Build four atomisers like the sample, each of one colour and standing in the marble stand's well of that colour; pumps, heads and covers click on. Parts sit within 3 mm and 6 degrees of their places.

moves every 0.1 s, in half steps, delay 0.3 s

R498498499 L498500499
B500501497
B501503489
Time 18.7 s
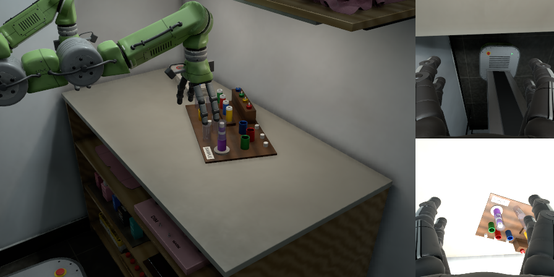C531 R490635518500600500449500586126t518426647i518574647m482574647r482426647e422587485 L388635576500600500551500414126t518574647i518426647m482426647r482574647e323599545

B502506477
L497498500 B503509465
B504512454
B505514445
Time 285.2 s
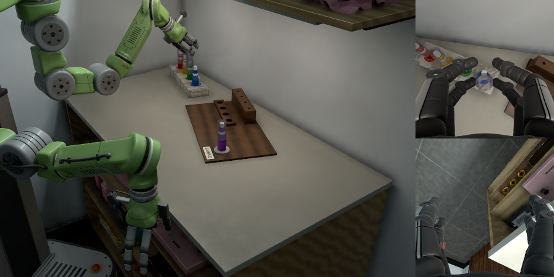C531 R463679428500600500528500596126t518426647i518574647m482574647r482426647e392631455 L480638660551573545566500425020t518518646i518482646m482480647r482520647e404643594

Lr500488497
Lm500512496
Lm500513496
L498498499
L507498507r500487496
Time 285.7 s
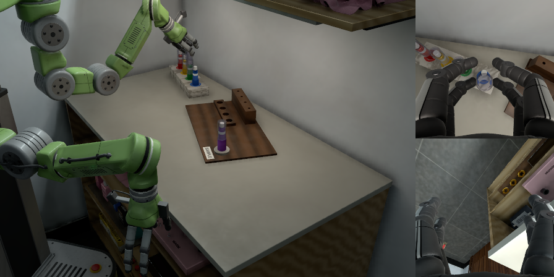C531 R463679429500600500528500596126t518426647i518574647m482574647r482426647e392631455 L480639660551573545566500425020t518518646i518482646m482480647r482520647e404643594

L517498515m500513496
L522498521
L522500521m500514495r500486495
L515502516
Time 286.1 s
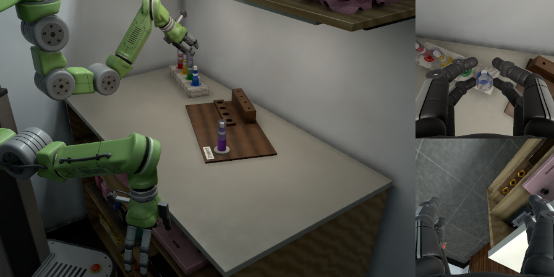C531 R463679429500600500528500596126t518426647i518574647m482574647r482426647e392631455 L481639661551573545566500425020t518518646i518482646m482480647r482520647e404643595

L509504509
L503510502m500515495r500486495
L498518499
L497532498
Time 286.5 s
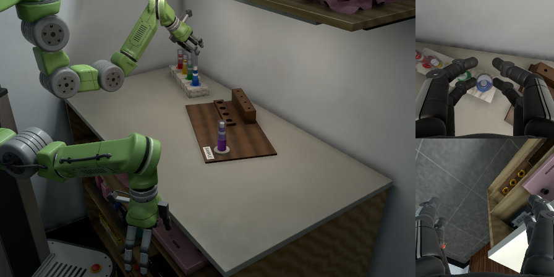C531 R464679429500600500528500596126t518426647i518574647m482574647r482426647e392631455 L485639665551573545566500425020t518518646i518482646m482480647r482520647e408641598

L497546498r500485494
L498554499m500516495
L498552499
L498538499
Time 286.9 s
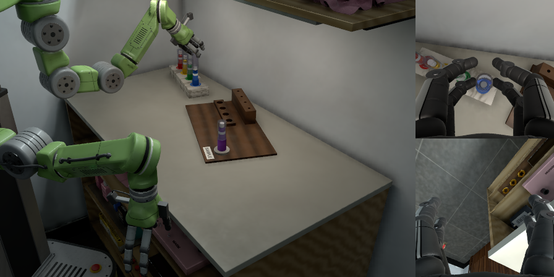C531 R463679429500600500528500596126t518426647i518574647m482574647r482426647e392631455 L486643665551573545566500425020t518518646i518482646m482480647r482520647e407643597

L497522498
L497508498m500517494r500485494
hold
hold
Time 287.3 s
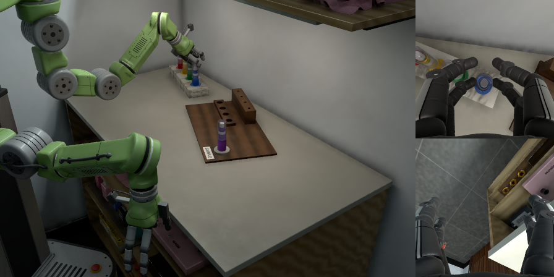C531 R463679429500600500528500596126t518426647i518574647m482574647r482426647e392631455 L486654665551573545566500425020t518518646i518482646m482480647r482519647e404649595

Lt500506500i500494500m500512494r500491495
Lt500510500i500490500m500507495r500496496
Lm500505496r500497497
Lm500503497r500497497
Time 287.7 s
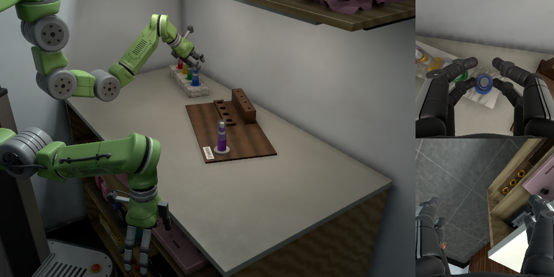C531 R463679429500600500528500596126t518426647i518574647m482574647r482426647e392631455 L486655665551573545566500425020t518518646i518482646m482480647r482519646e404649594

Lm500501498r500498498
Lm500500499r500499499
Lm500499500r500501500
Lm500498501r500502501
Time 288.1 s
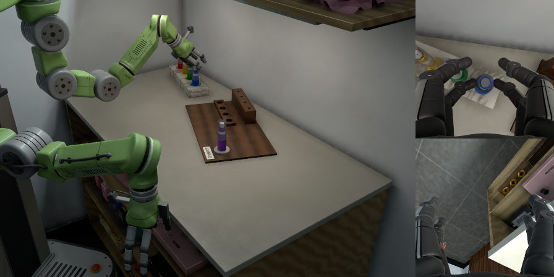C531 R463679429500600500528500596126t518426647i518574647m482574647r482426647e392631455 L486655665551573545566500425039t518528646i518473646m482480644r482522645e404649594

Lm500497502r500503502
Lm500496502r500504502
Lm500495502r500504502
Lr500503501
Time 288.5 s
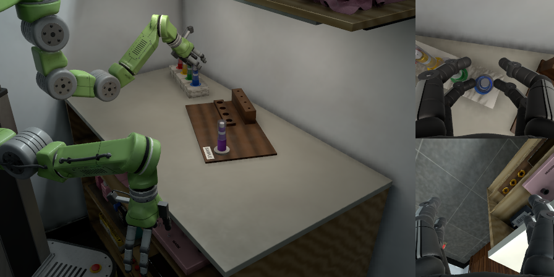C531 R463679429500600500528500596126t518426647i518574647m482574647r482426647e392631455 L486655665551573545566500425040t518528646i518472646m482478644r482523644e404649594

L496486499
L497464498
L497458498m500499500
L497474498
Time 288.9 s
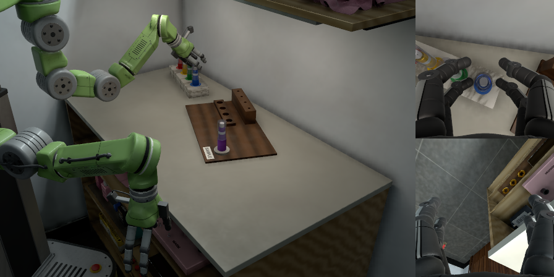C531 R463679429500600500528500596126t518426647i518574647m482574647r482426647e392631455 L486655665551573545566500425040t518528646i518472646m482473646r482527646e404649594

hold
hold
Lm500510500r500490500
Lm500513501r500487501
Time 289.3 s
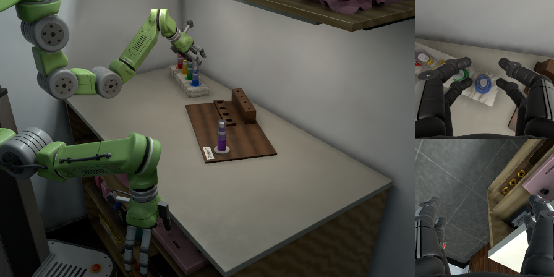C531 R463679429500600500528500596126t518426647i518574647m482574647r482426647e392631455 L486649665551573545566500425040t518528646i518472646m482472646r482527647e405647595

Lm500513501r500487501
Lm500512499r500489499
Lm500508499r500493499
hold
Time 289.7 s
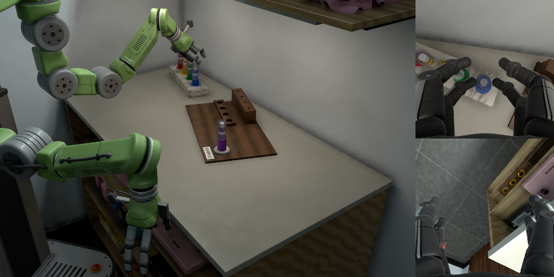C531 R463679429500600500528500596126t518426647i518574647m482574647r482426647e392631455 L486649665551573545566500425040t518528646i518472646m482481647r482519647e405647595

hold
hold
hold
L497506500
L496516502
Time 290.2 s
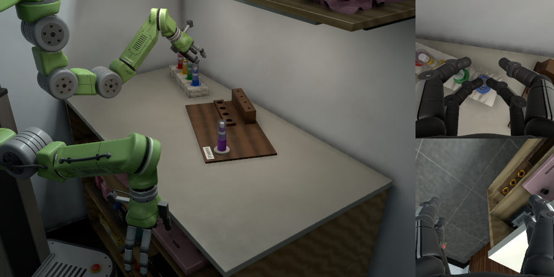C531 R463679429500600500528500596126t518426647i518574647m482574647r482426647e392631455 L486649665551573545566500425040t518528646i518472646m482491646r482510647e405647595

L497524500
L498530499
L498540499r500499500
L499546502m500499501r500499501
L500546503m500499502r500498502
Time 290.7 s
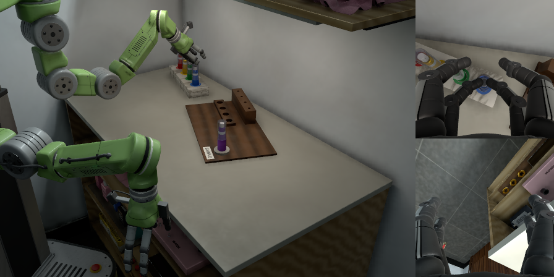C531 R463679428500600500528500596126t518426647i518574647m482574647r482426647e392631455 L486651666552573545566500425040t518528646i518472646m482491646r482510646e405648595

L502542504
L502516504m500499503r500498503
L502490504
L501484506
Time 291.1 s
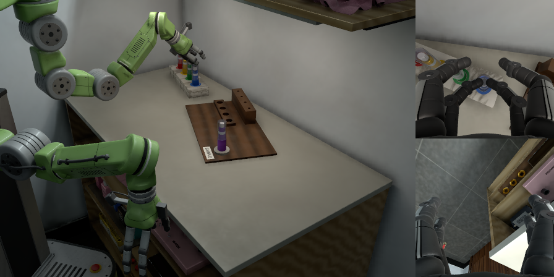C531 R463679428500600500528500596126t518426647i518574647m482574647r482426647e393631455 L485651665553571546566500425040t518528646i518472646m482490646r482510646e404649594

Lm500501497r500503497
Lm500501497r500502497
Lm500501498r500502498
hold
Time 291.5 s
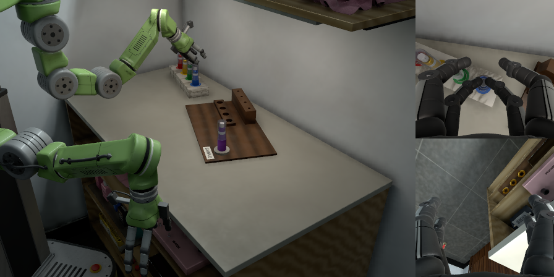C531 R464679429500600500528500596126t518426647i518574647m482574647r482426647e393631455 L486650666551573545566500425040t518528646i518472646m482489649r482508649e405647596

hold
L497478498m500481500r500519500
L491454491t500506500i500494500m500475500r500524500
L468436472t500511500i500489500m500473500r500526500
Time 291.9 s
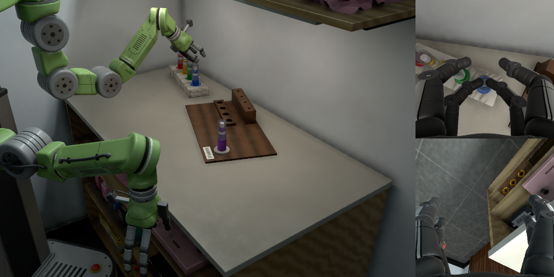C531 R463679428500600500528500596126t518426647i518574647m482574647r482426647e392631455 L485649666551573545566500425040t518528646i518472646m482491646r482510646e405647596

L445436453t500514500i500486500m500479500r500520500
L427446437
L424460435m500494500
L436486446
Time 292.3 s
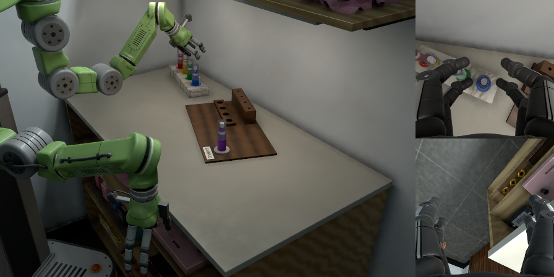C531 R464679429500600500528500596126t518426647i518574647m482574647r482426647e392631455 L483642664552573545566500425050t518533646i518467646m482469647r482530646e406644596

L455506463
L477512481
hold
hold
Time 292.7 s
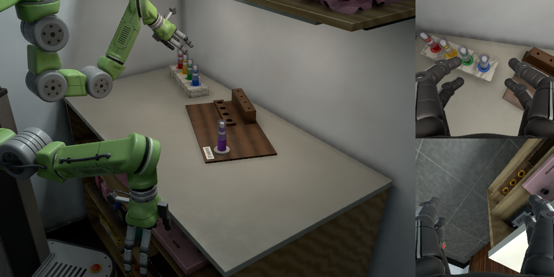C531 R463679428500600500528500596126t518426647i518574647m482574647r482426647e392631455 L470633651552572545566500425069t518543646i518457646m482458647r482542646e398645589

hold
hold
L496498499
hold
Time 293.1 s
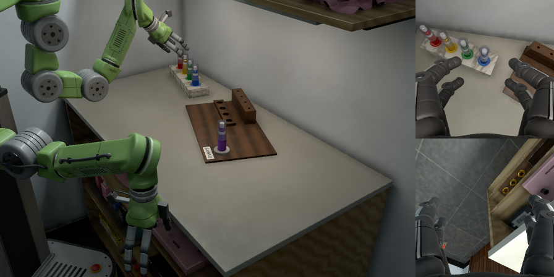C531 R463679428500600500528500596126t518426647i518574647m482574647r482426647e392631455 L467635649552573545566500425070t518543646i518457646m482458647r482542646e395646587

hold
hold
hold
hold
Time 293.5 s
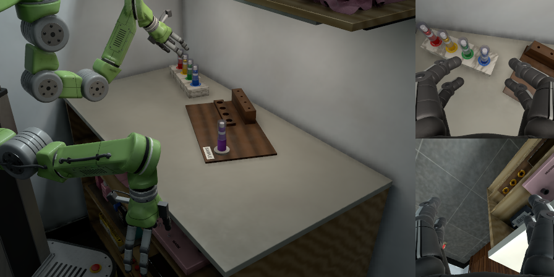C531 R463679428500600500528500596126t518426647i518574647m482574647r482426647e392631455 L467635649551573545566500425070t518543646i518457646m482458647r482542646e395646587

hold
hold
hold
hold
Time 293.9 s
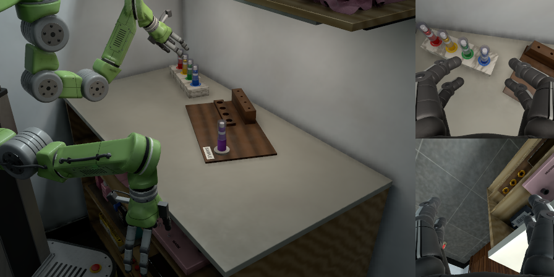C531 R463679428500600500528500596126t518426647i518574647m482574647r482426647e392631455 L467635649551573545566500425070t518543646i518457646m482458647r482542646e395646587

done
